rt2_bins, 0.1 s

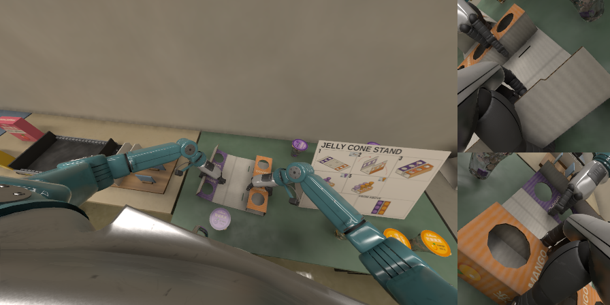R 398 -8 32, 0 2 -100, -6 100 2, 56, tips 14 -4 125, 15 90 128, 6 45 63. L 382 201 17, -1 8 -100, -7 99 8, 38, tips 15 -10 113, 15 -82 113, 6 -43 75. Base. Head 19 53. Camera 109 24 666, 56 20 -80, 33 -94 0

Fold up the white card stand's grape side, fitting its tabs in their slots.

0 128 128 128 128 128 128 146 128 128 128 128 128 128 128 128 128 128 127 129 139 128 128 161 128 128 128 128 128 128 128 128 128 128 128 128 128 128
